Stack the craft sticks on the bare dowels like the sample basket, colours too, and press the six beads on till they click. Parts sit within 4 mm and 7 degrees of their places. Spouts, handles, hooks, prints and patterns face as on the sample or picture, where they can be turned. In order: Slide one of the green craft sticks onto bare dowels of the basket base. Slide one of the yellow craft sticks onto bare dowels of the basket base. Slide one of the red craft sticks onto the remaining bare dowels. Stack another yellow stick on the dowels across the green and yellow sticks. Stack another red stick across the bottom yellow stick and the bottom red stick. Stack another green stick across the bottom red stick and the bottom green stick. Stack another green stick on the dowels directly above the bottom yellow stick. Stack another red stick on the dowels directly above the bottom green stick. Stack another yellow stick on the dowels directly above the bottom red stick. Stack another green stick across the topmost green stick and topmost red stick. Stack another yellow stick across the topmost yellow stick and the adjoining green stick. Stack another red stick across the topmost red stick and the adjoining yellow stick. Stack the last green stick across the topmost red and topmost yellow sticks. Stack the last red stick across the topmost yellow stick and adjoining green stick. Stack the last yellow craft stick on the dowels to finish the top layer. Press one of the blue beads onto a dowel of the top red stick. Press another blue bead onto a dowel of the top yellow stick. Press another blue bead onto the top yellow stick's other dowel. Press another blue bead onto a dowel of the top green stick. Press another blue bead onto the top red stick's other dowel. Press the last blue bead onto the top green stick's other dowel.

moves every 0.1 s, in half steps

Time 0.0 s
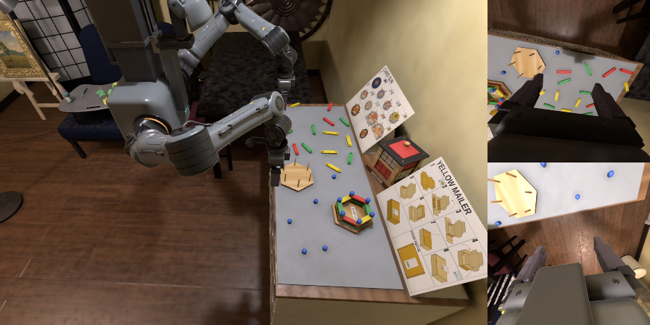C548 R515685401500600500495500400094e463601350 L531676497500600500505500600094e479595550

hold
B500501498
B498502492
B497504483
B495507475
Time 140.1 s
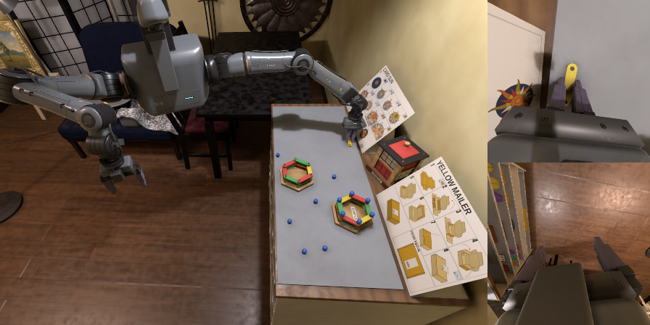C548 R385685388500600500404500472094e320600421 L626748505498598479400500507017e552643525

L498472500
L490458498
L482450498
L476448498500498500500
L452458494e484418498
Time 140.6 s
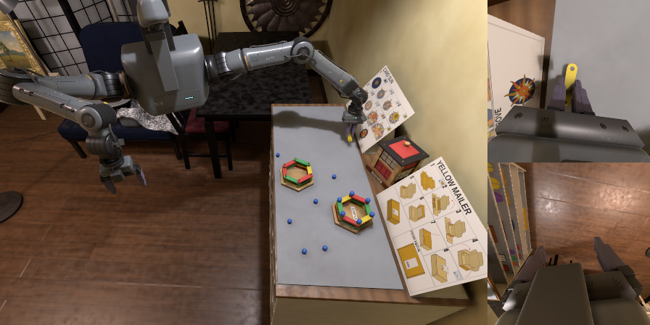C548 R385685388500600500404500472094e320600421 L622737505499598479400501506017e551629527

L418470491
L397478490502498500500
L393484491
L391488491500498502500
L391488489
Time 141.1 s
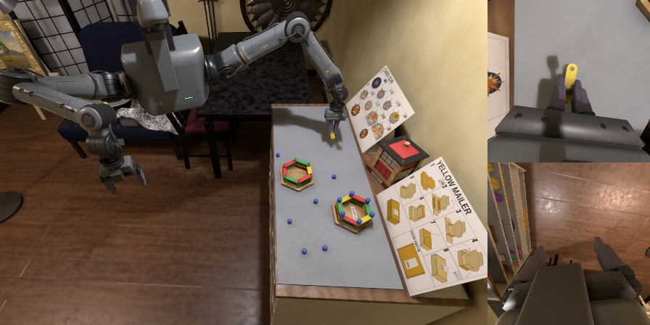C548 R385685388500600500404500472094e320600421 L596731503500598479400501504017e542605526

L392488487
L392488485501498502500
L394490487
L393488489
L391490489500498502500e470464513
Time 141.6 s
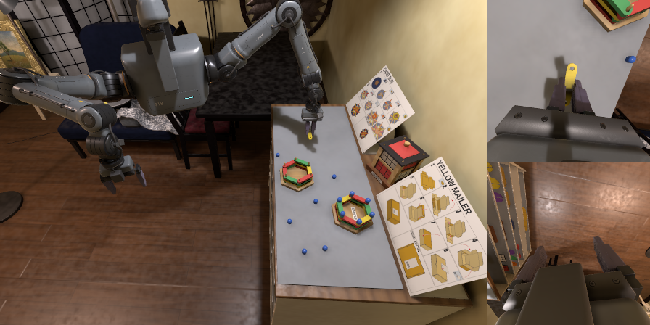C548 R385685388500600500404500472094e320600421 L566727500500598480400500503017e533590524

L392494487e476476546
L396500488e485492558
L402506489500500500500e493500544
L424508491e501508535
L450508493e504510526
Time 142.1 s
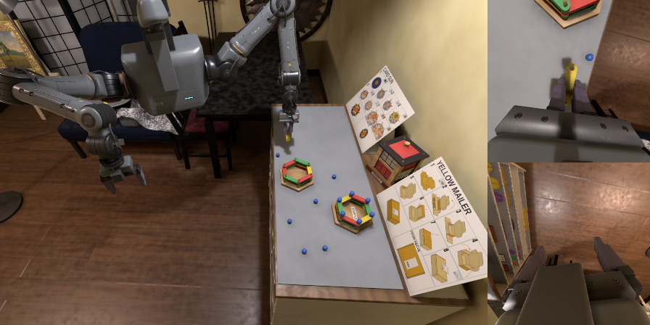C548 R385684388500600500404500472094e320600421 L539727497500598479400500502017e529588536

L474504497e504506509
hold
hold
hold
hold
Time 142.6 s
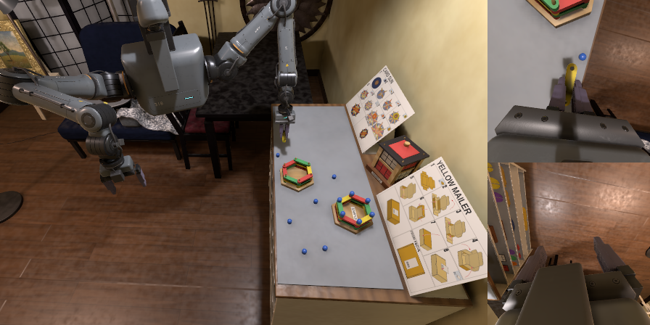C548 R385685388500600500404500472094e320600421 L536728497500598479400500502017e530589537

B505498500
B516494500
B529490500
L500500492 B541486501
B549483501
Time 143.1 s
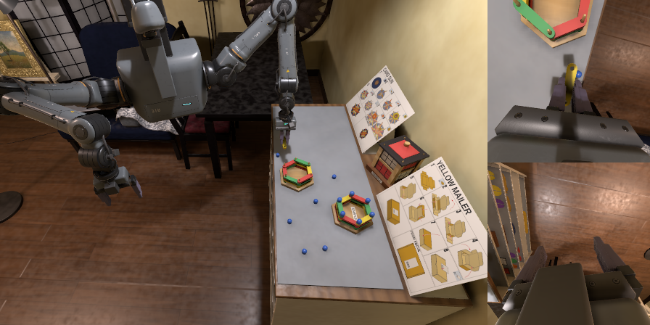C548 R384685374500600500404500471094e320600409 L535728482500598479400500502017e529589525

B554481501
B555480500
B552481500
B546484501
B536487501
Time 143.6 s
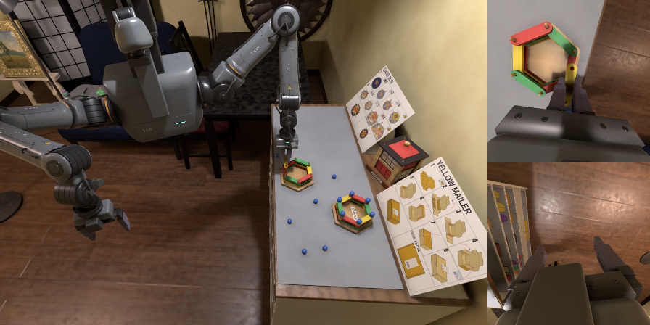C548 R383684343500600500404500471094e318600379 L534728452500598479400500501017e528589495

B523492500
B509497500
hold
hold
hold
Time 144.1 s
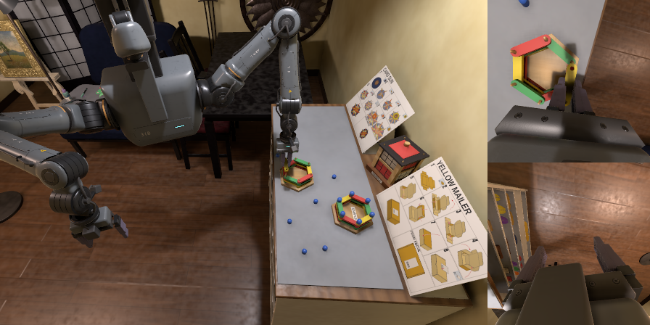C548 R383685340500600500404500471094e318600372 L534728448500598479400500501017e527589489

hold
hold
hold
L500502494
L499504487500498500500
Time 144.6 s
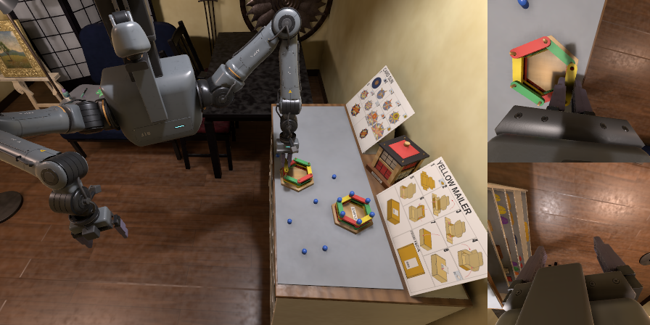C548 R383685339500600500404500471094e318600372 L534728447500598479400500501017e528589489

L499508489
L499510496
L500512500
L500512500
L498518500
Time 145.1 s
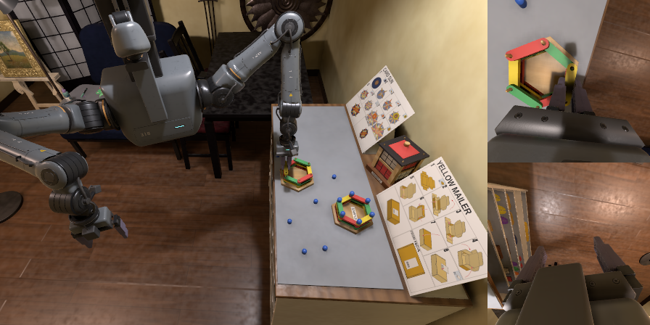C548 R383685339500600500404500471094e318600372 L533731446500598479400500500017e530592488

L498524500
L500522500
L500514500
L500506500
hold
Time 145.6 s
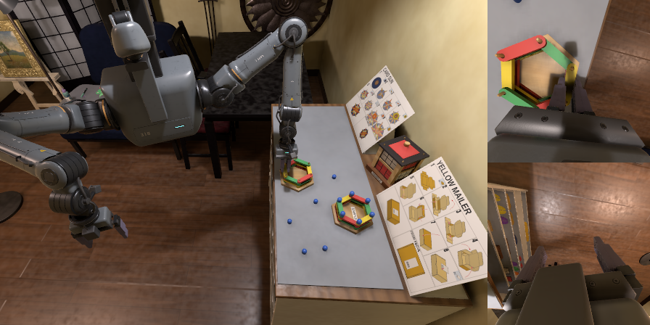C548 R383685339500600500404500471094e318600372 L533735446500598479400500500017e534596488

hold
L502500500500500500515
hold
hold
hold
hold
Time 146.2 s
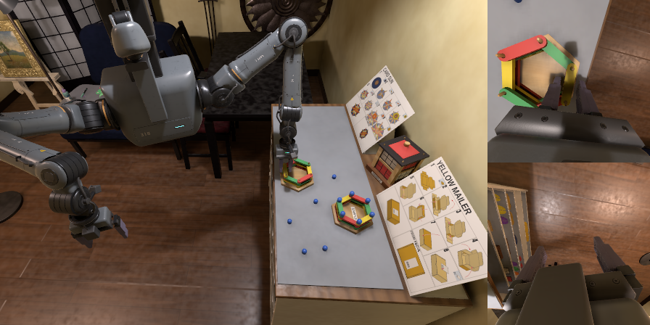C548 R383685339500600500404500471094e318600372 L533735446500598479400500500032e534596488

hold
L500494500
L500482500
L498470510504500501500
L495460530508502500503
L491472553513502499500e467468523
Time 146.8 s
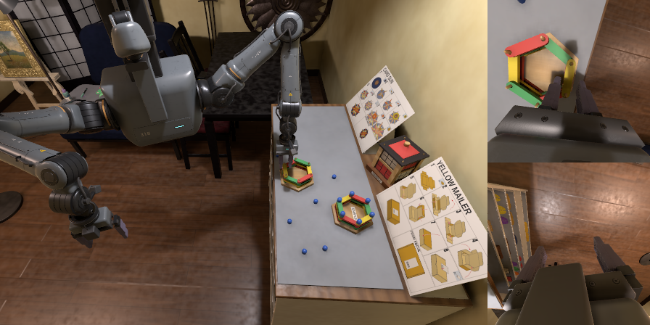C548 R383685339500600500404500471094e318600372 L533731448500598481400500501032e528590488

L489502578515502500500e486492530
L485524591514504502500e500506516
L485530593512504501500e507510504
L486534587513504499500
L488536580513502499500
